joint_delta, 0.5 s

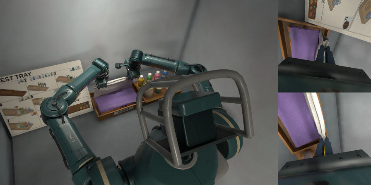R joints 92 26 -88 77 75 -81 -37, 614 -125 138, 35 0 -94, 94 -1 35, 6. L joints 99 15 -100 70 -96 74 -34, 616 62 137, 35 0 -94, 94 -1 35, 7. Torso joints 333. Base. Camera -102 244 903, 56 -36 -74, -45 -89 8

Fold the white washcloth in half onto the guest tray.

R487537494591478500556499 L509532474596484482570499 B500500500
